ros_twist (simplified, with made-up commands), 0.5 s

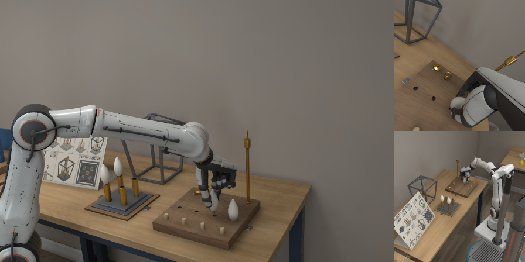R 632 -203 63, 0 0 -100, 99 17 0, 15, tips 21 40 176, 22 90 178, 10 62 94, -14 58 84, -30 58 76. Base. Camera -231 -965 680, 69 65 -31, 67 -74 -6

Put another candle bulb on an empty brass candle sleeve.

twist: {linear: {x: -0.024, y: 0.155, z: 0.128}, angular: {x: 0.00, y: 0.00, z: 0.47}}
gripper: {position: 0.000}
thumb: {thumb_x: 0.000, thumb_y: 0.000, thumb_z: 0.000}
index: {index_x: 0.000, index_y: 0.000, index_z: 0.000}
middle: {middle_x: 0.000, middle_y: 0.004, middle_z: -0.008}
ring: {ring_x: -0.002, ring_y: 0.005, ring_z: -0.007}
little: {little_x: -0.001, little_y: 0.003, little_z: -0.009}
cmd_vel: {linear: {x: 0.000, y: 0.000}, angular: {z: 0.000}}
